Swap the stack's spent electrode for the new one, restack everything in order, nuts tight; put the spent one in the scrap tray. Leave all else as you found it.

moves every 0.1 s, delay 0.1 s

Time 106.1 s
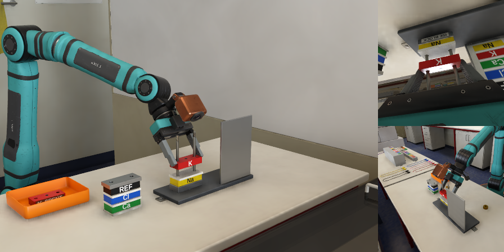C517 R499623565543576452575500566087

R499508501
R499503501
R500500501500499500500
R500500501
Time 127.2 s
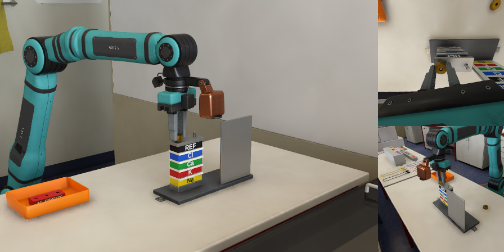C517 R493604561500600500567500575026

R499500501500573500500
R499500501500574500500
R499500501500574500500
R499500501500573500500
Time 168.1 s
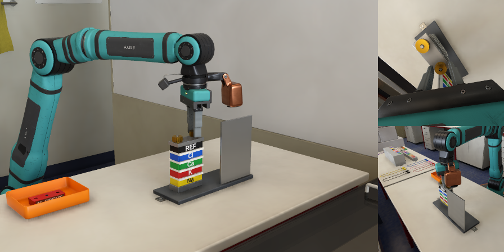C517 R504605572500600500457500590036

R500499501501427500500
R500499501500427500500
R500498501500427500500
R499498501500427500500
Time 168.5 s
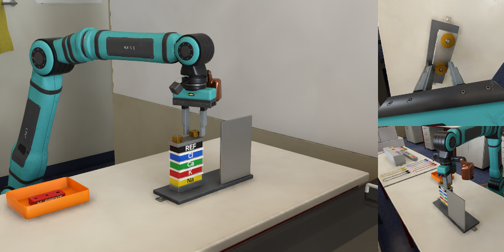C517 R504605572500600500404500529036

R499498501500427500500
R499499501500434500464
R499499500500473500500
R499499500500518500500
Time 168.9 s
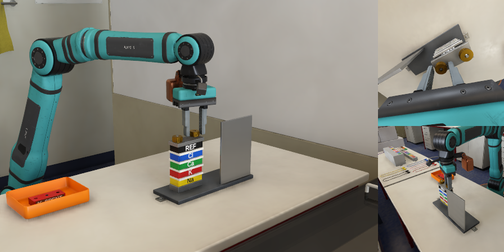C517 R504605572500600500414500449035

R500499501500554500500
R500499501500569500500
R500499501500573500500
R499499501500574500500
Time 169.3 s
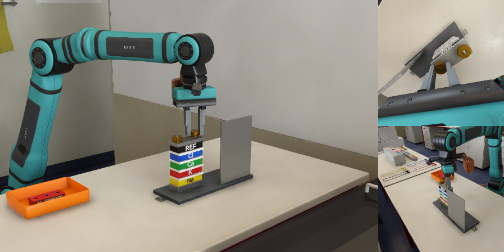C517 R504605572500600500402500482026

R499499500500573500500
R499499500500573500500
R499499501500573500500
R499499501500573500500
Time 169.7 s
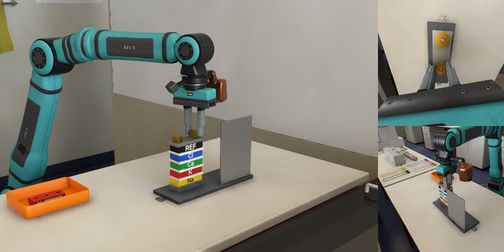C517 R504605572500600500421500561026

R499499501500573500500
R499499501500573500500
R499499501500573500500
R499499501500573500500
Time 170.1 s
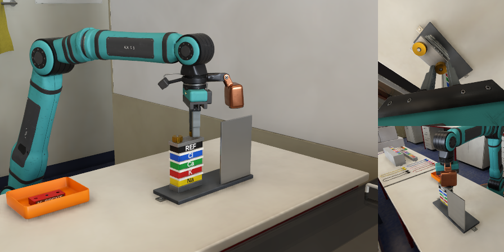C517 R504605571500600500492500600026

R499499501500573500500
R499499501500573500500
R499499501500573500500
R499499501500573500500
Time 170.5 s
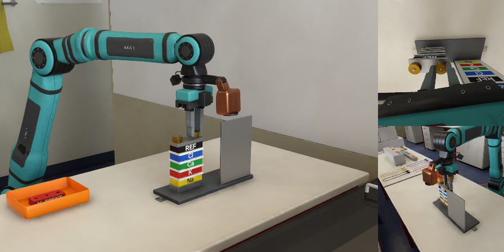C517 R504605571500600500569500573026

R499499501500574500500
R499499501500574500500
R499499501500573500500
R499499501500573500500
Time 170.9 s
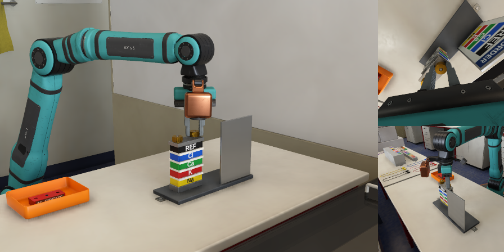C517 R504605571500600500600500497026

R500499501500573500500
R500499501500573500500
R500499501500573500500
R500499501500573500500
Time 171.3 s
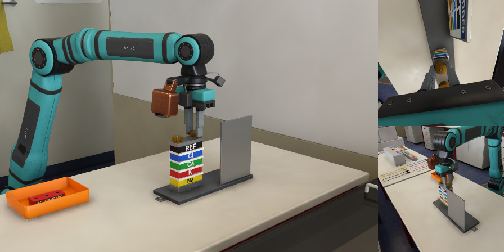C517 R504605571500600500565500424026

R500499501500573500500
R500499501500569500500
R500499501500550500500
hold
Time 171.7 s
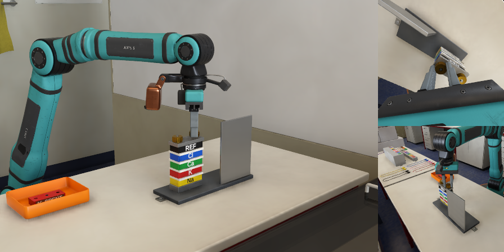C517 R504605571500600500488500401026

R500499501500510500500
hold
hold
hold
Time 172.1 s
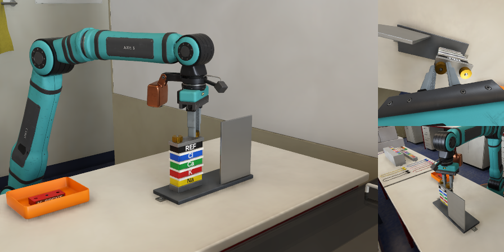C517 R504605572500600500464500407026

R500499501500476500510
R500499501500453500500
R499499501500434500500
R499498501500428500500
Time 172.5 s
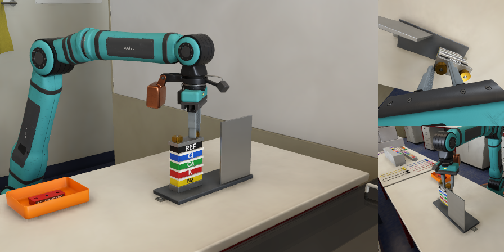C517 R504605572500600500484500401036

R499498501500427499500
R499499501500427499500
R499499500499427499500
R499499500499427500500
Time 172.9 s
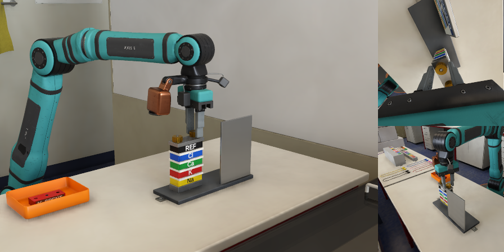C517 R504605572500600501561501421036

R499498501499427500500
R499498501500427500500
R499499501500427499500
R499499501500427499500
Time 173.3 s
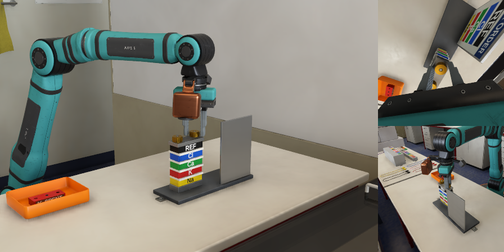C517 R504605572499600500600501493036

R499499501500427499500
R499498501500427500500
R499498500500427500500
R499499500500427500500
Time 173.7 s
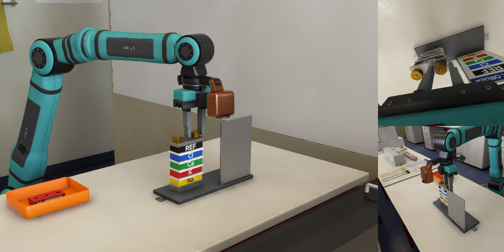C517 R504605572500600500572500569036

R499499500500427499500
R499499501500427499500
R499498501500427499500
R500498501500427500500
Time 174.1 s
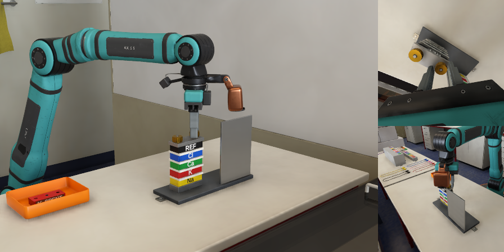C517 R504605571500600500497500600036

R500499501500427500500
R500499501500427500500
R499499501500427500500
R499498500500427500500
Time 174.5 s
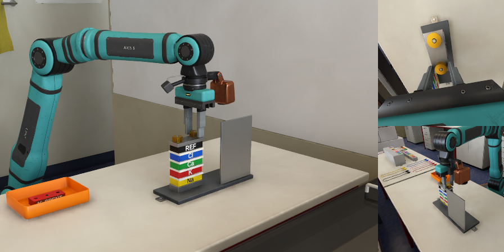C517 R504605572500600500424500565036

R499498500500427500500
R499499500500427500500
R499499501500427500500
R499499501500434501464
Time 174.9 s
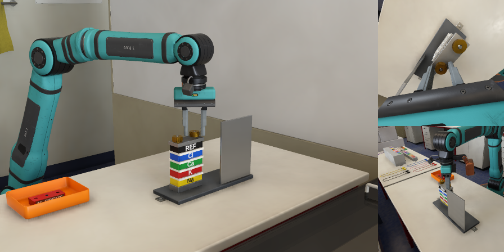C517 R504605571501600500401501487036

R499498501500473501500
R499499501500518501500
R499499501499554500500
R499499501499569500500
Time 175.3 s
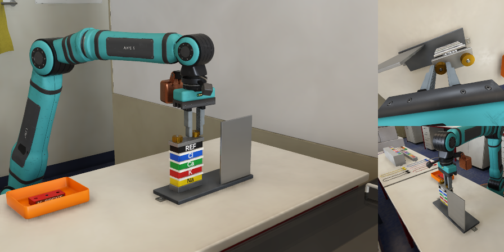C517 R504605572500600501415500447026

R499499501500573500500
R499499501500573500500
R499499501500573500500
R499499501500573500500
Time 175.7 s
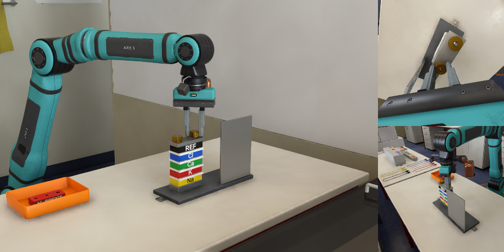C517 R504605572500600500403500524026

R499499501500573500500
R499499501500573500500
R499499501500573500500
R499499501500573500500
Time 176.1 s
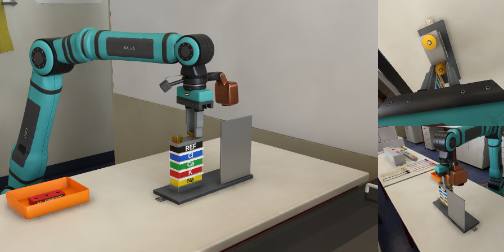C517 R504605571500600500452500588026

R499499501500573500500
R499499501500573500500
R499499501500573500500
R499499501500573500500
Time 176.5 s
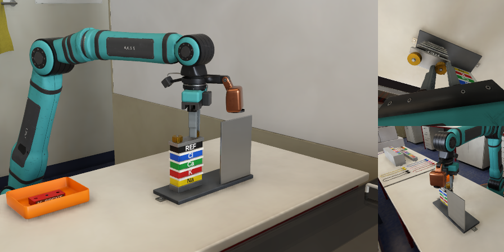C517 R504605571500600500533500594026

R499499501500573500500
R499499501500573500500
R499499501500573500500
R499499501500574500500
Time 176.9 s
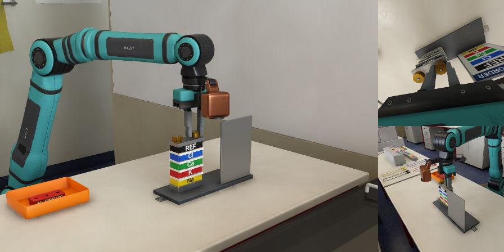C517 R504605571500600500592500539026

R499499501500574500500
R499499501500573500500
R499499501500573500500
R499499501500573500500
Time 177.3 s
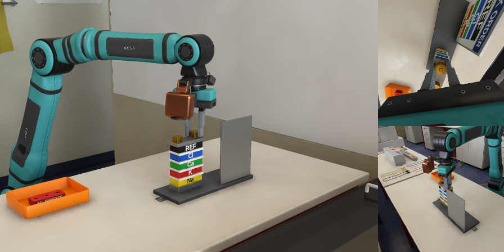C517 R504605571500600500590500457026

R499499501500573500500
R500499501500573500500
R500499501500573500500
R500499501500569500500
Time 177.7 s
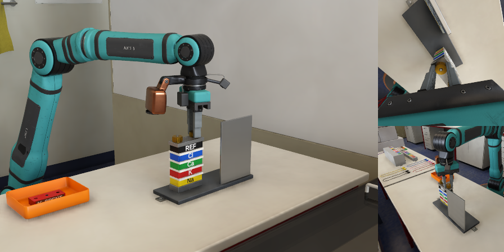C517 R504605571500600500529500404026

R500499501500550500500
hold
R499499501500510500500
hold
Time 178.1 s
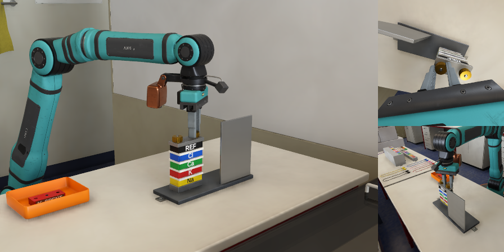C517 R504605571500600500467500406026

hold
hold
R500499501500476500510
R500499501500453500500
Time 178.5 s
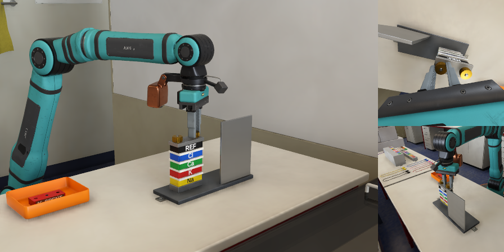C517 R504605571500600500465500406026

R500499501500434500500
R499498501500429500500
R499498501500427500500
R499498501500427500500
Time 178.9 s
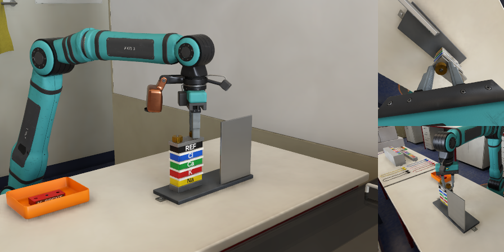C517 R504605572500600500524500403036

R499499500500427499500
R499499500500427499500
R499499500499427499500
R499499501499427499500
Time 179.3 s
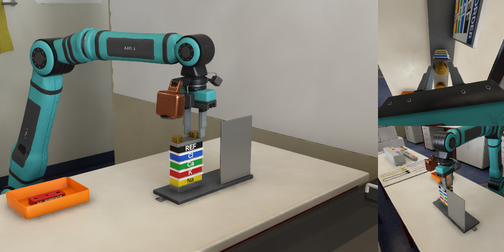C517 R504605571500600501588501453036

R499499501499427499500
R499498501500427500500
R499498501500427500500
R499498501500427500500
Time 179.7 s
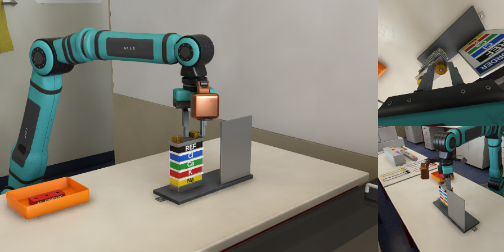C517 R504605571500600500594500534036

R499499501500427499500
R499499501500427499500
R499499501500427500500
R499498501500427500500
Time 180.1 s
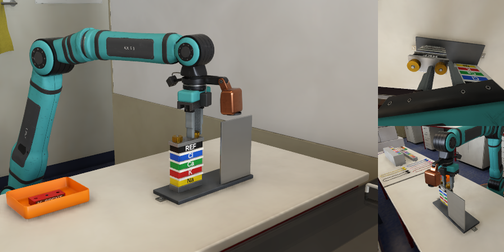C517 R504605572500600500538500592036

R499498500500427500500
R499498500500427500500
R499499500500427500500
R500499501500427500500
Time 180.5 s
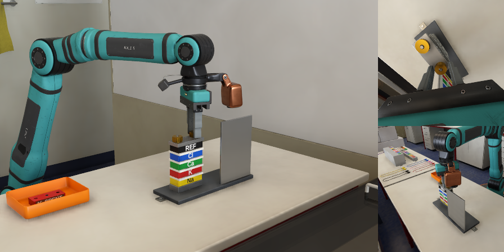C517 R504605571500600500457500590036

R500499501500427500500
R499499501500427500500
R499499501500427500500
R499498501500427500500
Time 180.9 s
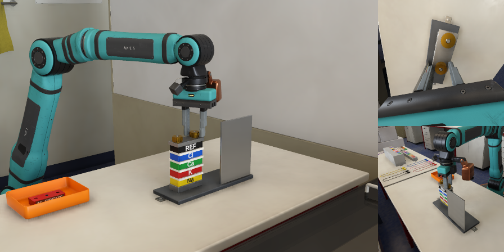C517 R504605572500600500404500529036

R499498501500427500500
R499498500500435501464
R499499500500473501500
R500499500500518501500
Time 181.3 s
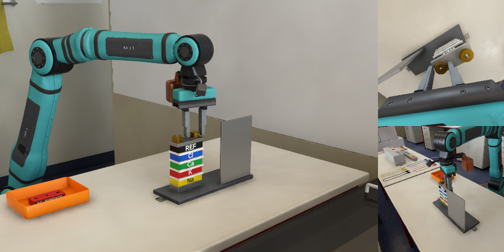C517 R504605572501600500414501449026

R500499501500554500500
R500499501500569500500
R499499501500574500500
R499499500500574500500
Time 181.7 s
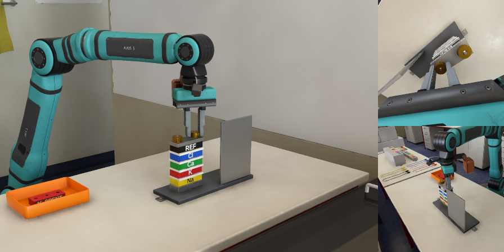C517 R504605572500600500402500482025

R499499500500573500500
R499499500500573500500
R499499501500573500500
R499499501500573500500
